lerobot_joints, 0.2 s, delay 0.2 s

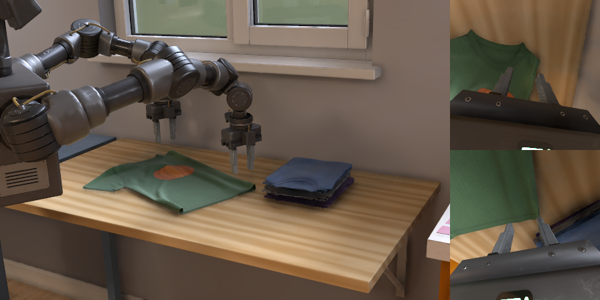R joints 105 -10 -135 44 -64 43 -131, 665 -68 76, 0 0 -100, 99 16 0, 47. L joints 111 34 -125 82 -70 20 56, 594 352 76, 0 0 -100, 99 17 0, 47. Torso joints 636. Base. Camera -130 -1582 662, 42 86 -30, 89 -45 -4
{"right_j1.pos": 104.8, "right_j2.pos": -10.4, "right_j3.pos": -135.1, "right_j4.pos": 44.1, "right_j5.pos": -64.0, "right_j6.pos": 43.4, "right_j7.pos": -130.5, "right_grip.pos": 43, "left_j1.pos": 111.0, "left_j2.pos": 34.1, "left_j3.pos": -124.6, "left_j4.pos": 82.0, "left_j5.pos": -70.0, "left_j6.pos": 20.0, "left_j7.pos": 55.8, "left_grip.pos": 43, "t1.pos": 635.7, "forward.pos": 0.0, "left.pos": 0.0, "turn_left.pos": 0.0}

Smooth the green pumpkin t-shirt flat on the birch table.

{"right_j1.pos": 110.3, "right_j2.pos": -0.2, "right_j3.pos": -122.5, "right_j4.pos": 67.0, "right_j5.pos": -67.6, "right_j6.pos": 31.0, "right_j7.pos": -121.9, "right_grip.pos": 45, "left_j1.pos": 115.1, "left_j2.pos": 39.2, "left_j3.pos": -121.1, "left_j4.pos": 96.4, "left_j5.pos": -73.3, "left_j6.pos": 17.4, "left_j7.pos": 64.2, "left_grip.pos": 45, "t1.pos": 635.7, "forward.pos": 0.0, "left.pos": 0.0, "turn_left.pos": 0.0}
